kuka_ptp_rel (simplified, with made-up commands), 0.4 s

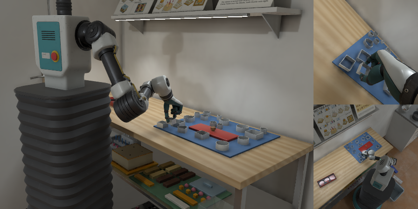R joints -24 39 128 14 -66 36, 342 -344 64, 0 0 -100, 99 -16 0, 19, tips 15 24 124, 15 72 125, 6 44 68, -10 40 61, -21 40 55. Torso joints 433. Base. Camera -915 -1019 500, 83 50 -25, 52 -85 1

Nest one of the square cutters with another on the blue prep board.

PTP_REL {A1 21.54, A2 -3.92, A3 -15.76, A4 14.58, A5 -4.10, A6 -24.18}
GRIP(3.8)
SET_ring({ring_x 0.1, ring_y 1.1, ring_z -2.3})
SET_little({little_x -0.3, little_y 1.3, little_z -1.0})
